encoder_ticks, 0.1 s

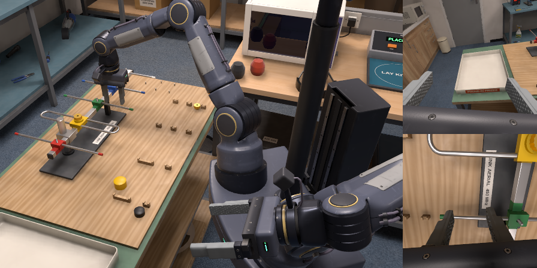R joints 53 27 14 77 -23 65 84, 385 -580 167, 0 0 -100, 88 -47 0, 48. L joints 2 -49 -18 133 32 46 91, 295 255 422, 84 -44 -31, -52 -81 -27, 110. Torso joints 553. Base. Camera 435 667 972, -23 -75 -62, -96 28 1
2657,2356,2204,2922,1781,2785,3004,48,2067,1492,1843,3560,2416,2567,3084,110,553,0,0,2048

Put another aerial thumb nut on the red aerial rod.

2741,2323,2242,2977,1779,2755,2860,48,2068,1491,1844,3558,2417,2568,3085,110,552,0,0,2048
